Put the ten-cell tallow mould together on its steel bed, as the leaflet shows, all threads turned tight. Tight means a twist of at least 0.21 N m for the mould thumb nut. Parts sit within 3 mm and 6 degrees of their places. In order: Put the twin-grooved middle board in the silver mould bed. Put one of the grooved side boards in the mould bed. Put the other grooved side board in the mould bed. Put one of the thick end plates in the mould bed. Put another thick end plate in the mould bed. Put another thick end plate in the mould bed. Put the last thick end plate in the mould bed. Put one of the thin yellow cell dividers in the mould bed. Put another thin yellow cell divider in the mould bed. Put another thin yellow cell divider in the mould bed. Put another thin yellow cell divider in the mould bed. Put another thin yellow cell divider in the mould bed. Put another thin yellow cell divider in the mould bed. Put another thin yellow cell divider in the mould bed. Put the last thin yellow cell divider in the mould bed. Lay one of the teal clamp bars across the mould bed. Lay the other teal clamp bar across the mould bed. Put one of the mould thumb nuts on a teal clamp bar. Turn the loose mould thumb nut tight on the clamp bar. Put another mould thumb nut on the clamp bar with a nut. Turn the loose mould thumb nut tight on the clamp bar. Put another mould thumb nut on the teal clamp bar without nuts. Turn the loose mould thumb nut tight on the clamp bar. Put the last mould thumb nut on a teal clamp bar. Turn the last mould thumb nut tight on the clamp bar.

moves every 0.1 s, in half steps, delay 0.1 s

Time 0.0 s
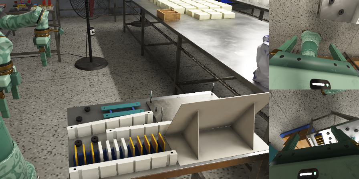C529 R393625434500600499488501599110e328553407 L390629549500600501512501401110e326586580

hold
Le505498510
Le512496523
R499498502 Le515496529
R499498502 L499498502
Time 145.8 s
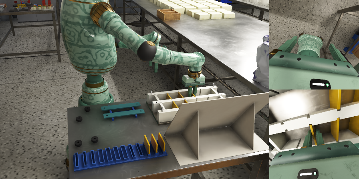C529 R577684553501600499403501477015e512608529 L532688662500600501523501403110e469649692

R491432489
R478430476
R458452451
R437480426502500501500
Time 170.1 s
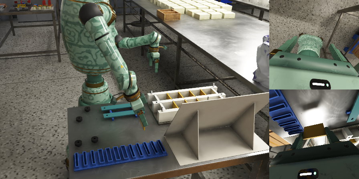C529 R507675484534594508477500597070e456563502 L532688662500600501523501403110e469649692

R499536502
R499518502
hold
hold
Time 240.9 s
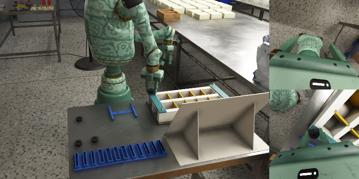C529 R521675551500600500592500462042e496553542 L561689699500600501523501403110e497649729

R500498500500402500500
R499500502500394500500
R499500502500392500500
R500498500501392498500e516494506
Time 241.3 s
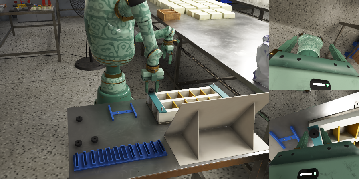C529 R521675551500600500596500530042e500551543 L561688699500600501523501403110e497649729

R500498500501392498500
R498498499498392499500
R500498500498392499500
R499500502500392500500
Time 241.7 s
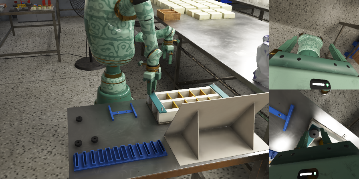C529 R521675551500600500542500591042e504550545 L561688699500600501523501403110e497649729

R499500502500392500500
R500500500500394500500
R500498500500394500500
R500498500500392500500
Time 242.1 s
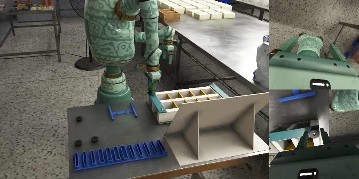C529 R521675551500600500461500592042e512548547 L561688699500600501523501403110e497649729

R499500502501392498500
R499500502500394497500
R500498500498394499500
R498498499500394500500
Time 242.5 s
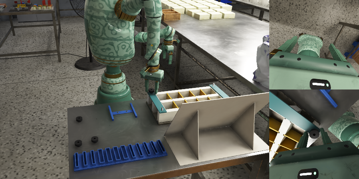C529 R522675552500600500405500532042e516548550 L561689699500600501523501403110e497649729

R500498500500394500500
R500500500498394499500
R497500500500394500500
R499500502501394498500
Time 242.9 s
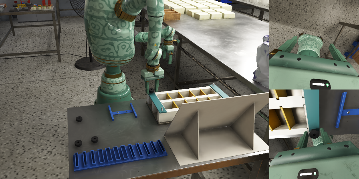C529 R522675551500600500412500452042e520547551 L561689699500600501523501403110e497649729

R500498500501394498500
R500498500500394500500
R500500500500394500500
R499500502500394500500
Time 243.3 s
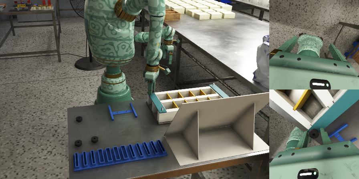C529 R522675552500600500476500403042e522547553 L561688699500600501523501403110e497649729

R498498499500398497500
R498498499501416498500
R499500502500444500479
R500500500500492500500
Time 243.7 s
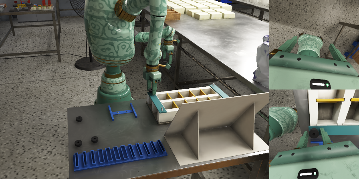C529 R521674551500600500550500413042e524547554 L561688699500600501523501403110e497649729

R500500500500540500500
R500500500500576500500
R500500500500598500500
R500500500500608500500
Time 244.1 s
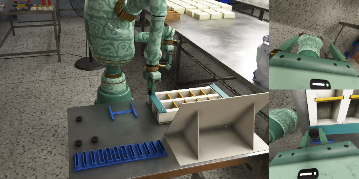C529 R521675552500600500530500405031e523547553 L561688699500600501523501403110e497649729

R500500500500608500500
R501500498500608500500
R501500498502606501500
R501500498502606501500
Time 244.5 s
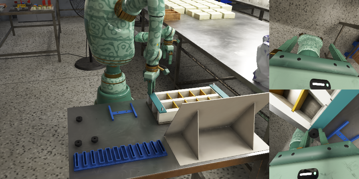C529 R521675552500600500449500414031e521547552 L561689699500600501523501403110e497649729

R501500498500606500500
R501500498500606500500
R501500498500608500500
R500500497500608500500
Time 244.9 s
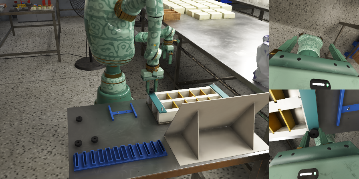C529 R521675552500600500402500479031e518548551 L561688699500600501523501403110e497649729

R500500497502606501500
R500500497502606501500
R500500497500606503500
R500500497500606503500
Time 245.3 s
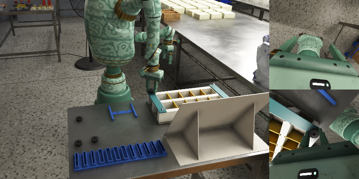C529 R522675552501600500419500559031e515548549 L561689699500600501523501403110e497649729

R500500497500606503500
R498500499500606500500e465506486
R498500499500608500500
R498500499502608501500
